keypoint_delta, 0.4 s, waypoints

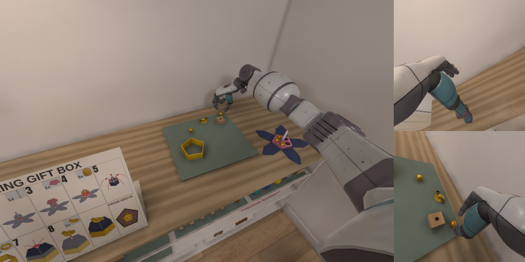R 146 580 797, 0 100 0, -91 0 42, 18, tips 21 31 153, 23 85 154, 9 54 93. L -585 268 322, 0 100 0, 41 0 -91, 119, tips 22 14 152, 30 -130 154, 6 -130 154. Base. Head -24 44. Camera 1464, 0 69 72, 100 0 0

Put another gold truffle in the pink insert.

R500522501494499502506499497t500503500i500498500m500500500 L500499500 B500500500 E500500
